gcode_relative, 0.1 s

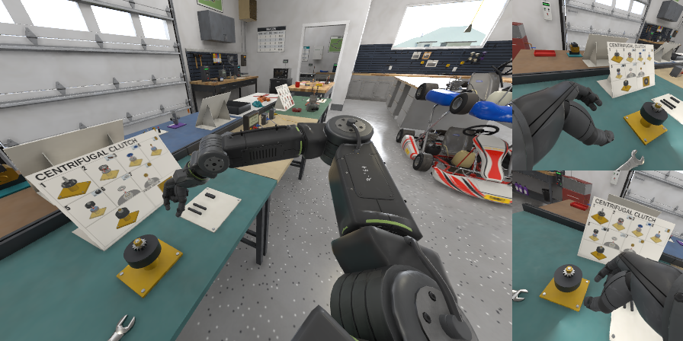R 507 -107 205, -12 39 -91, 96 28 -1, 18, tips 12 18 105, 13 61 105, 5 36 62, -8 34 56, -18 33 50. L 432 231 202, 19 -72 -67, -97 -26 0, 46, tips 13 -10 105, 20 -68 105, 5 -69 106, -8 -33 55, -18 -33 50. Base. Camera 119 -58 539, 63 -55 -54, -66 -75 0

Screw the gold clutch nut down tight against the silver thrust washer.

T1 G91 G1 X-2.6 Y-5.9 Z2.3 A1.3 B0.6 C1.7 S18.0
T2 G91 G1 X0.0 Y0.0 Z0.0 A0.0 B0.0 C0.0 S45.8
